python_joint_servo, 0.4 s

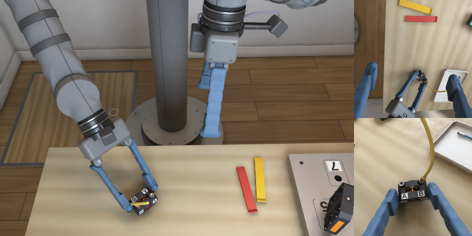R joints 97 6 -148 66 48 5 73, 742 -1 37, 51 50 -70, 73 -69 3, 53. L joints 71 21 -48 81 112 -139 10, 651 137 229, 19 -7 -98, 98 5 19, 124. Camera 1055 113 698, -62 -5 -78, -6 100 -2
right.servo_j([1.693, 0.099, -2.587, 1.145, 0.838, 0.091, 1.270])
right.gripper.move(0.053)
left.servo_j([1.242, 0.366, -0.843, 1.415, 1.953, -2.433, 0.179])
left.gripper.move(0.124)

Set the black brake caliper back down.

right.servo_j([1.669, 0.100, -2.581, 1.111, 0.578, 0.122, 1.527])
right.gripper.move(0.043)
left.servo_j([1.242, 0.366, -0.843, 1.414, 1.953, -2.433, 0.178])
